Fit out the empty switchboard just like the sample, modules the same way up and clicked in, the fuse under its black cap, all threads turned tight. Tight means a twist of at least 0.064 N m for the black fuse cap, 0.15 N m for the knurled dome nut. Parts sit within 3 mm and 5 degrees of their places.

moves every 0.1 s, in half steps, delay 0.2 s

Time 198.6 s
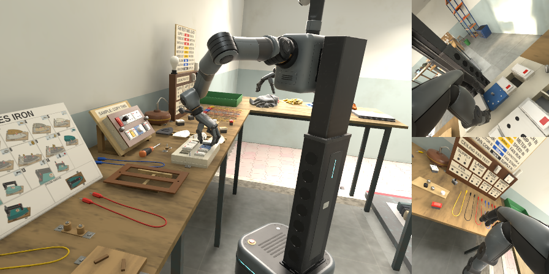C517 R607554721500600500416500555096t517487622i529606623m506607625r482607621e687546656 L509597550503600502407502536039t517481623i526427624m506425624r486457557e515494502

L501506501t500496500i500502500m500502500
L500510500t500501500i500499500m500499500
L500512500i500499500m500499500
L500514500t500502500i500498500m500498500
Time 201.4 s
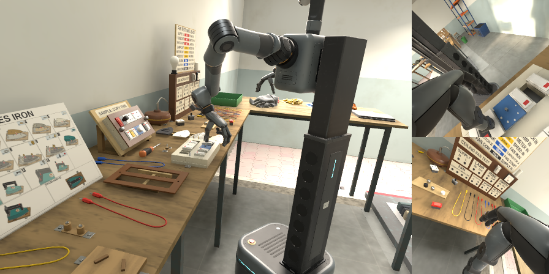C517 R607554721500600500416500555096t517487622i529606623m506607625r482607621e687546656 L519595548497600498407497536071t518496624i528409625m506409625r487460567e515484503

R496502501 Lt496499500
L501500499
L501500499t497500500
L499498499
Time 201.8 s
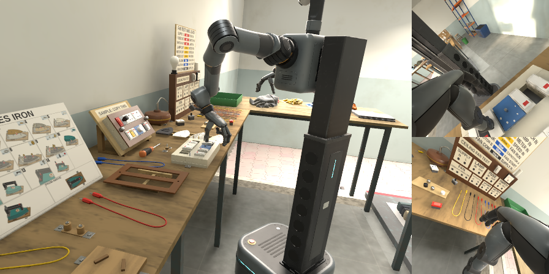C517 R606554721500600500416500555096t517487622i529606623m506607625r482607621e687546656 L519595548498600498407499536070t517496624i528409625m506409625r487460567e515484503

L500492500
L500486500t502501500
R500500500 L499476499t503501500
L501472499
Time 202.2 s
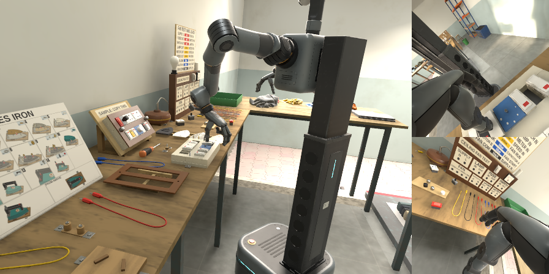C517 R606554721500600500416500555096t517487622i529606623m506607625r482607621e687546656 L519594548499600498407500536071t514496624i528409625m506409625r487460567e515483504

L501478501
L499490501
L500500497500500497500
L502506496502500496500
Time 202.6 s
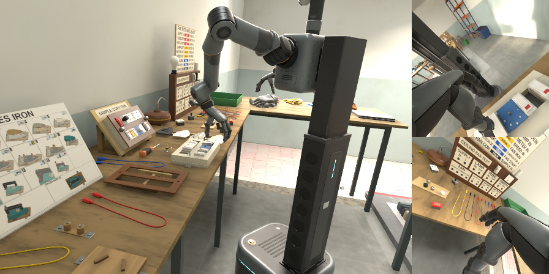C517 R606554721500600500416500555096t517487622i529606623m506607625r482607621e687546656 L519589548499600498407500536071t516497624i528409625m506409625r487460567e514472510

L502510496500500494500
L502512496499500493500
L503514497499500493500
L503516497500500494500e510548472
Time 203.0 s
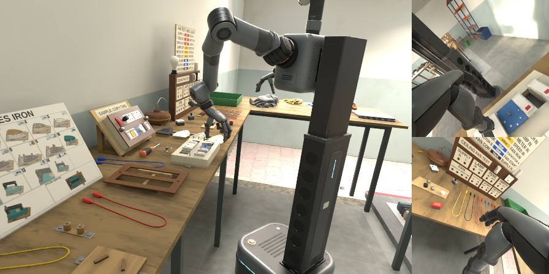C517 R606554721500600500416500555096t517487622i529606623m506607625r482607621e687546656 L519590547502600498407503536071t517497624i528409625m506409625r487460567e514475508

L503514497500500494500e509540478
R501500499 L503510497499500496500e503528492
L500506500
L500506500
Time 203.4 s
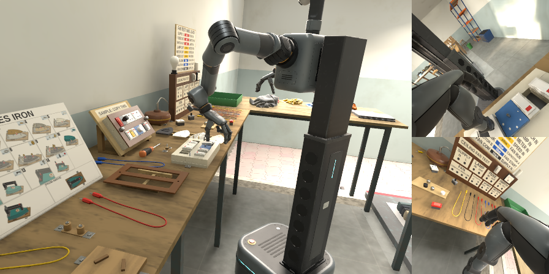C517 R606554721500600500416500555096t517487622i529606623m506607625r482607621e687546656 L520593547508600498407508536071t517497624i528409625m506409625r487460567e516485502

R501500501 L500514500
L500522500t499501499
L500528500
L500534500
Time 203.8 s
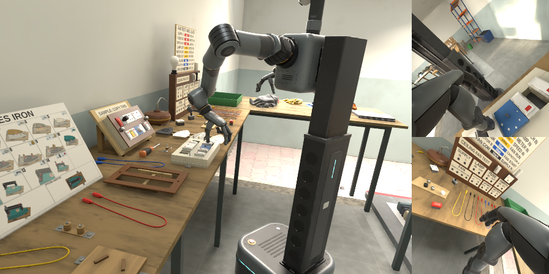C517 R607554721500600500416500555096t517487622i529606623m506607625r482607621e687546656 L520594547508600498407508536071t518496624i528409625m506409625r487460567e516488501

L499528501t498502500
L500530497
L499530496499500490500t496504501
L496528496
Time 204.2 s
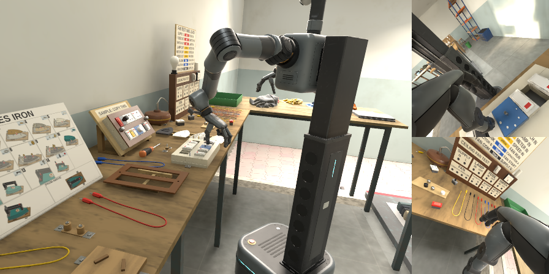C517 R607554721500600500416499555096t517487622i529606623m506607625r482607621e687546656 L520597547504600498407505537070t519495623i528409625m506409625r487460567e517491500

Lt495503501
Lt494503500
L492526497t493503500
R490500501 L492516497
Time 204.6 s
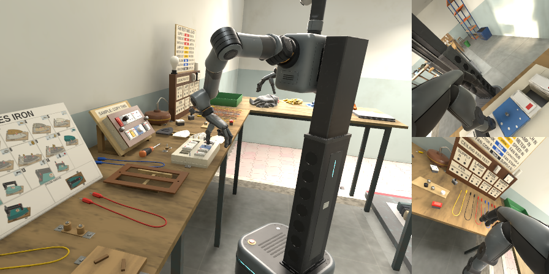C517 R608554721499600500416499555096t517487622i529606623m506607625r482607621e687546656 L521597547503600499407503537072t520497624i528409625m506409625r487460567e517490500

L492498497t492503500
L490466498
L490434507499496493500t497501500
R503500500 L490426528499488496500t503498500
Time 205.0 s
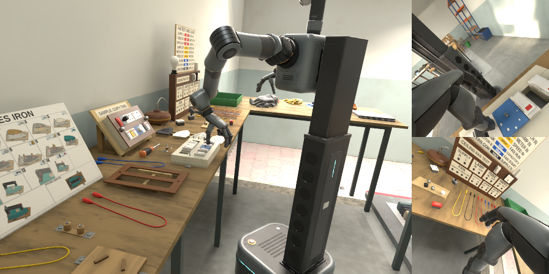C517 R607554721500600500416500555096t517487622i529606623m506607625r482607621e687546656 L520596547505600499407505536073t515498624i528409625m506409625r487460567e517489501

L484436550499476496500t504498500
L466460572500464497500t504498500e499532484
L455484587500456500500e500602459
R493498495 L450500603500450500500e494622479
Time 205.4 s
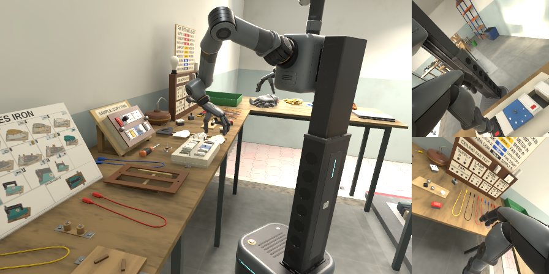C517 R607554721500600500417500555096t517487622i529606623m506607625r482607621e687546656 L517583553508600498404508527073t515498624i528409625m506409625r487460567e514472510

L446502615500442500500
L447500625499438501500
L449500628500438503500
R503502503 L449502625500438503500
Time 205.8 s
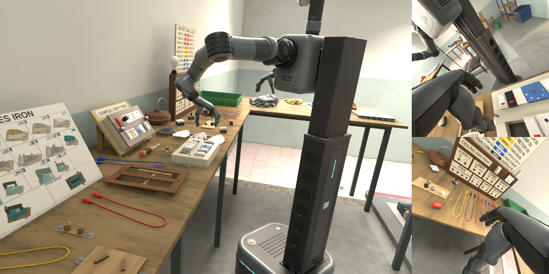C517 R606554720500600500416500555096t517487622i529606623m506607625r482607621e687547657 L506581575508600501401508489072t517497624i528409625m506409625r487460567e512495506

R503502500 L448502621500438503500
R501500499 L451502618500436503500e487536550
R499500499 L451502615498436504500e486526553
L453500617498436504500e488526555
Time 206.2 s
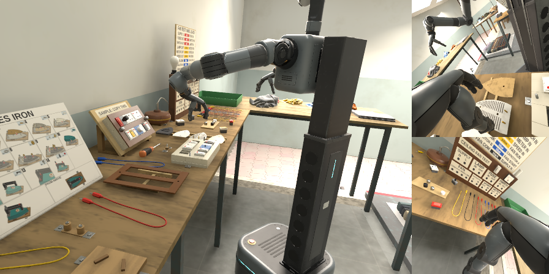C517 R606554721500600500416500555096t517487622i529606623m506607625r482607621e687547657 L494581603506600502417506445072t517497624i528409625m506409625r487460567e508511516

L455500617500436503500e489526556
L456500614500438503500
L457500610498438504500
L460500610500436506500
